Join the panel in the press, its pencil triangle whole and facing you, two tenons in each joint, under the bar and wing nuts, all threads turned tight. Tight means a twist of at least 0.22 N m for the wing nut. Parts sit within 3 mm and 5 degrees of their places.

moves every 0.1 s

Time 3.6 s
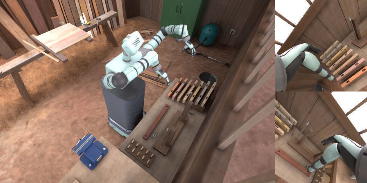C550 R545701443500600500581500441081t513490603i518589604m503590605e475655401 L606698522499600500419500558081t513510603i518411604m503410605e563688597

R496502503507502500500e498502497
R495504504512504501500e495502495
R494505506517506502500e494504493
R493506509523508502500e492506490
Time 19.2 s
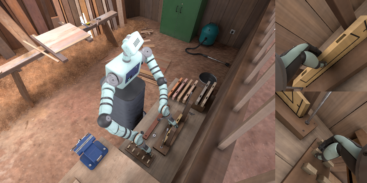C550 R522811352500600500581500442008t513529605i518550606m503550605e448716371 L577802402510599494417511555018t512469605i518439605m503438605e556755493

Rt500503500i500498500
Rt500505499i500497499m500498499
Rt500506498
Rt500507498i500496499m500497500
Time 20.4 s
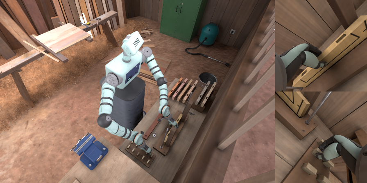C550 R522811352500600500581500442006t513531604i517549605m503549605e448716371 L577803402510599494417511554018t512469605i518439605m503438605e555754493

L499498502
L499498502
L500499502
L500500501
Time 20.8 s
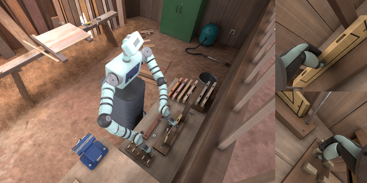C550 R522811352500600500581500442006t513531604i517549605m503549605e448716371 L577803402510599494416511554018t512469605i518439605m503438605e555755493

L499501501
L499501502
L499503502
L500505502
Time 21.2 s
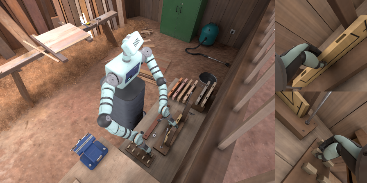C550 R522811352500600500581500442006t513531604i517550605m503549605e448716371 L577804402510599494417512554017t512469605i518439605m503439605e555755492

hold
L501503501
hold
hold
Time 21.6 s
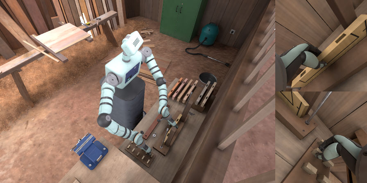C550 R522811352500600500581500442006t513531604i517549605m503549605e448717371 L577805402510599494417512554017t511469605i518440605m503439605e554755492

L501498502
L501494502
L500491502
L499489502
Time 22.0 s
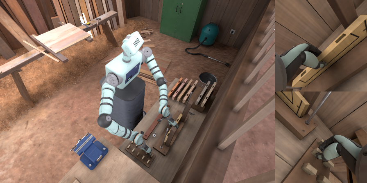C550 R522811352500600500581500442006t513531604i517549605m503549605e448716371 L577803402510599495416511554017t511469605i518440605m503439605e555755493

L499491502
hold
hold
hold
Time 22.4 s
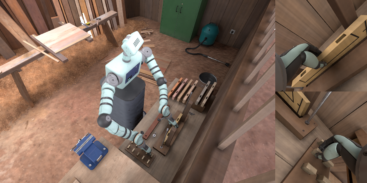C550 R522811352500600500581500442006t513531604i517549605m503549605e448716371 L577802402510599494416511554017t511469605i518440605m503439605e555755493

hold
L500498501501500502500
L500498500503500504500
L500499500503500504500
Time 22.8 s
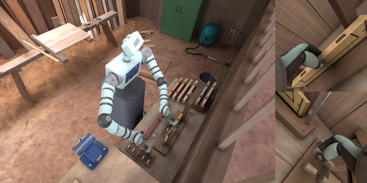C550 R522811352500600500581500442006t513531604i517549605m503549605e448716371 L577802402507600497416507554017t511469605i518440605m503439605e555754492

L500499500502500503500
hold
hold
L500497502500500500500
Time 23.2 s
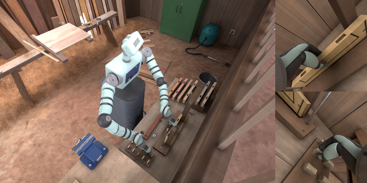C550 R522811352500600500581500442006t513531604i517549605m503549605e448716371 L577802402504600499416504554017t511469605i518440605m503439605e554752490

hold
hold
L500499502500500501500
hold
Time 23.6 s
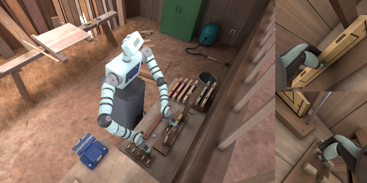C550 R522811352500600500581500442006t513531604i517549605m503549605e448716371 L577803402503600499416503554017t511469605i518440605m503439605e554752490

L500499502
hold
L499499502
hold
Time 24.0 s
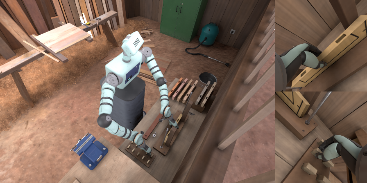C550 R522811352500600500581500442006t513531604i517549605m503549605e448716371 L577804402503600499416503554017t511469605i518440605m503439605e554752490

L499499502
L500499502
L500500501
L500502501
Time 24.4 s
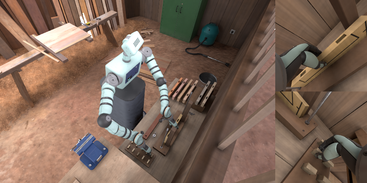C550 R522811352500600500581500442006t513531604i517549605m503549605e448716371 L577805402503600499416503554017t511469605i518440605m503439605e554752490

L499503502
L499503502
hold
hold
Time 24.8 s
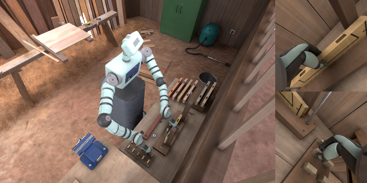C550 R522811352500600500581500442006t513531604i517549605m503549605e448716371 L577805402503600499416503554017t511469605i518439605m503439605e553752490

hold
L500500502
L500498502
L499498501e502495497
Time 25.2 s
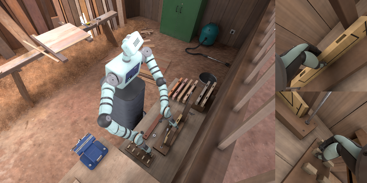C550 R522811352500600500581500442006t513531604i517549605m503549605e448717371 L577805402503600499416503554017t511469605i518439605m503439605e553753490

Le502493496
L499497501
Le502495497
L499499502
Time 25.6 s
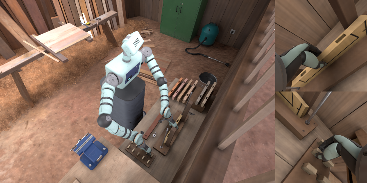C550 R522811352500600500581500442006t513531604i517549605m503549605e448716371 L577806402503600499416503554017t511469605i518439605m503439605e555751489

L500499502499500501500
L500500502
L500500503499500501500
L500500503
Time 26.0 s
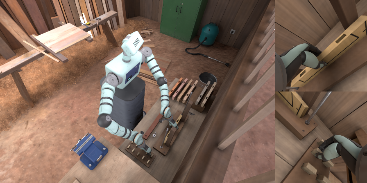C550 R522811352500600500581500442006t513531604i517549605m503549605e448716371 L577806402501600498416502554017t511469605i518439605m503439605e555751490

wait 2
Lt500498499i500503499m500504499
Lt500499500i500500501m500500501
L500500501t500501500i500499500m500499500
R500497501 Lt500501500i500498500m500498500
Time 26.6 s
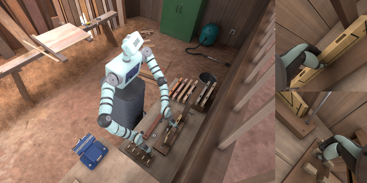C550 R522811352500600500581500442006t513531604i517549605m503549605e448716371 L577807402501600498416502554020t510471605i518439605m503438606e555751490

R499493501 L500498501t500501500i500497500m500497500
R499487501 L501495501t500502500i500497500m500497500
R500476502 L500482502t501513499i500491500m500492500
R501468503 L500469506499501499500t502519498
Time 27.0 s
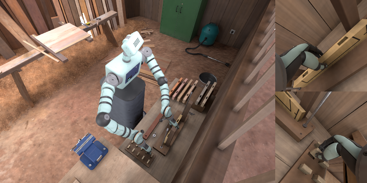C550 R522804352500600500581500442006t513531604i517549605m503549605e447712371 L578802402501600498416502554032t511477605i518433605m503432606e556751490

R504468509 L501465516t502515499i500495500m500496499
R508474517 L501468528t501507500i500500501m500501500e521506524
R516483529 L502475540499500499500i499503501m500504500
R522490538e520500500 L504481550i499504500m500504500
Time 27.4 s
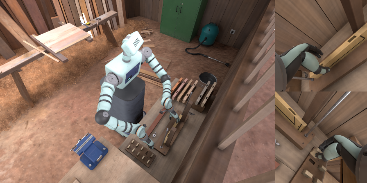C550 R527795361500600500581500442006t513531604i517549605m503549605e447707371 L579789415503600496416505555044t512488604i518431606m503432605e565754502

R528493543e530502501 L506486555500501499500i500504500
R532493544 L508489555t501499500
R534493543 L511493555i500501500
R535493542 L513497555501500499500
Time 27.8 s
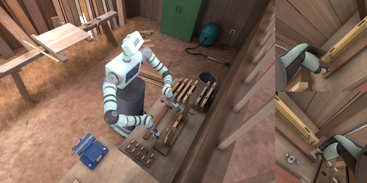C550 R542792380500600500581500441006t513531604i517549605m503549605e460708372 L583785439504600495417506556041t513487604i518434606m503434605e572761523

R536493541 L515500554500501499500e512502553
R537493541 L517501555e511496556
R538492541 L517502555500500500500e506493556
R538491540 L517501554500500499500
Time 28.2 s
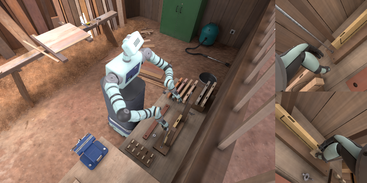C550 R559790397500600500581500441006t513531604i517549605m503549605e479711378 L591786462506600494418508556041t513487604i518434606m503434605e576761548

R537490539e543501523 L517501554
R537491538e543500527 L516501554500501499500
R539492536 L516501553
R540493532 L517500552500500499500
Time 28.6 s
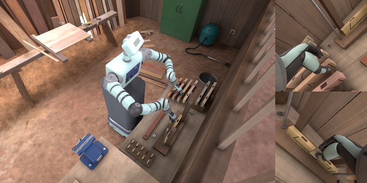C550 R576787414499600500581500441006t513531604i517549605m503549605e497711389 L599787486507600493419510557041t513487604i518434606m503434605e574753574

R540496522 L516500552500500499500
R536500512 L516501552500501499500
R526503505 L516502549500501499500
R515506501 L515503545
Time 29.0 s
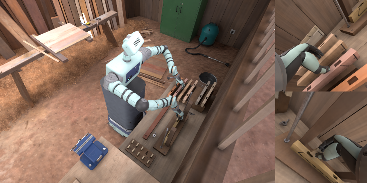C550 R590788419499600500581501441006t513531604i517549605m503549605e508715400 L606788508508599493420511558041t513487604i518434606m503434605e567738595

R506504499 L514506536500500499500
R501501498 L513510526
L511514518
L510514513
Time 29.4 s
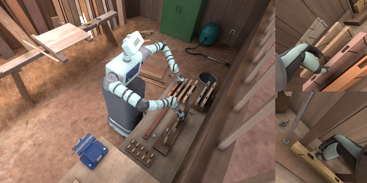C550 R592789419500600500581500442006t513531604i517549605m503549605e509717402 L612794519509599492420512558041t513487604i518434606m503434605e563731602

L506508508
L502502503
R498498500
hold
hold
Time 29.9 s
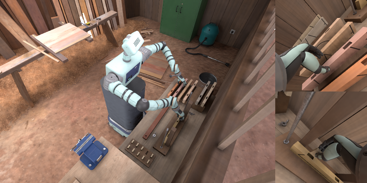C550 R592789419500600500581500442006t513531604i517549605m503549605e509717402 L614795520509599493420512558041t513487604i518434606m503434605e562731602

hold
hold
L498498499
R498498499 L497498498
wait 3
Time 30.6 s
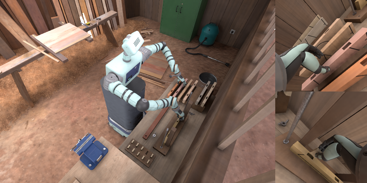C550 R592789418500600500581500442006t513531604i517549605m503549605e509717402 L613795520509599493420512558041t513487604i518434606m503434605e562732602

R498505501497497500500 L499506500
R497510501495495500500 L499514501500500499500e500511496
R497508500 L499515501e499513496
R498502499499499500500 L499513500
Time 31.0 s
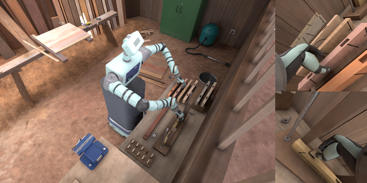C550 R591792419500600496584498445006t513531604i517549605m503549605e509719402 L614801520510599493420512558041t513487604i518434606m503434605e562735601

L499513499
L499512500
L498506500
hold
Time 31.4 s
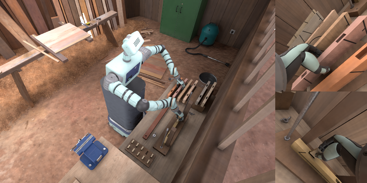C550 R591792419500600495584498446006t513531604i517549605m503549605e509719402 L614806520510599492420512558041t513487604i518434606m503434605e561740600

L499499500
hold
Lt501493500i500505500m500499500
Lt501485501
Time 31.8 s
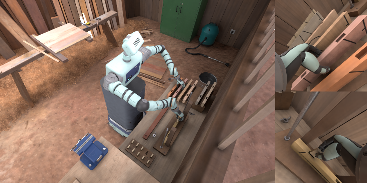C550 R591792418500600495584498446006t513531604i517549605m503549605e509719402 L614806520510599493420513558039t513486604i518435606m503434605e561740600

L499498500t501484501m500507500
Lt501484499m500508500
hold
Lt501489498
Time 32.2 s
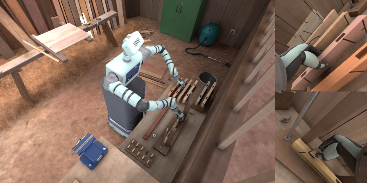C550 R591792419500600495584498445006t513531604i517549605m503549605e509719402 L614806520510599493420512558020t514471605i518439606m503439606e561740600

Lt501485496
Lt502480493i501501499
Lt501481493i501502499
Lt500482493i501505498
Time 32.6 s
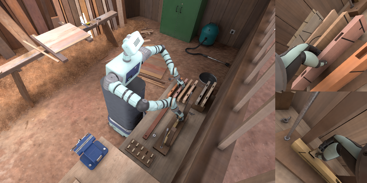C550 R591792418500600495584498445006t513531604i517549605m503549605e509719402 L614806520510599493420512558018t515466604i518435605m503436606e561740600

Lt499485493i500509498
Lt498487494i499511498
hold
hold
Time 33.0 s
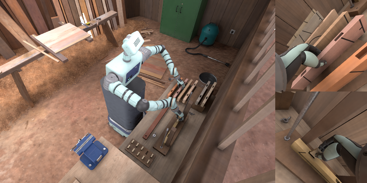C550 R591792418500600495584498445006t513531604i517549605m503549605e509719402 L614806520510599493420512558018t513466604i518436605m503436606e561740600

hold
R499499501
R499501501499499499500
R498502501
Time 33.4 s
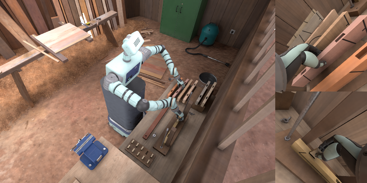C550 R591793419500600495584497446006t513531604i517549605m503549605e509719402 L614806520510599493420512558018t512466604i518437605m503436606e561740600

R498502500500500499500
R499502500
R499504500
R498507500
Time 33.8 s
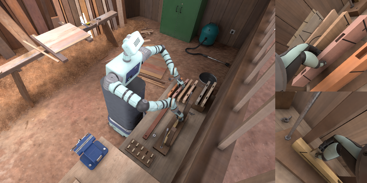C550 R591795419501600495584496446006t513531604i517549605m503549605e509721403 L614806520510599493420512558018t512466604i518437605m503436606e561740600

R498508500
R498508500
R498507500
hold
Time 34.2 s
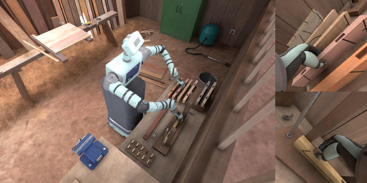C550 R591799419501600495584496446006t513531604i517550605m503549605e510724404 L614806520510599493420512558018t512466604i518437605m503436606e561740600

hold
hold
Rt499500500i501499500m500499500 L499492500
Rt499500500i500499500m500499500 L499485500
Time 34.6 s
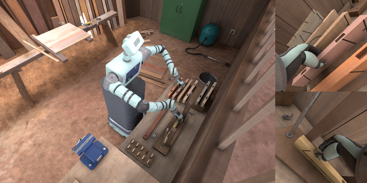C550 R591799419501600495584496446006t513531604i517550605m503549605e510724404 L614805520510599493420512558018t512466604i518437605m503436606e561739600

Rt500499500i500501500m500501500 L498476500
Rm500501500 L498467500
Rt500499500i500502500m500502500 L498461500
R498497499t500498500i500503500m500503500 L499459498
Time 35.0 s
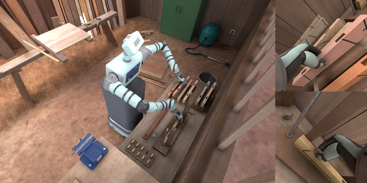C550 R591799419501600495584496446009t513529604i517551605m503551606e510724404 L614793520510599493420512558018t512466604i518437605m503436606e563729602

R497486498t500494500i500506500m500506500e501490498 L500468493
R495476496t500494500 L501479486
R487479492501501500500t500495500i500503500 L503488474
R478488485 L504495464
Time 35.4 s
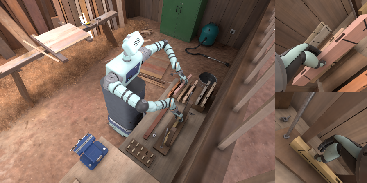C550 R588792417501600495584496445020t513524604i517556605m503556606e507718400 L615783514510599493420512558018t512466604i518437605m503436606e567726599

R468496477 L505497457
R460501472 L505497455
R456502470501501501500e467492471 L503496462
R455502469e465492473 L502496473
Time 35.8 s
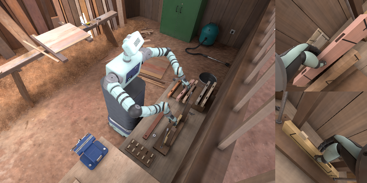C550 R573792406501600496583497445021t512523604i517556605m503557606e494715387 L617783495509599493420512558018t512466604i518437605m503436606e575739585

R455502469e462494475 L500497486
R455503469501501500500e461496478 L499498495
R456503467
R458503465501501501500
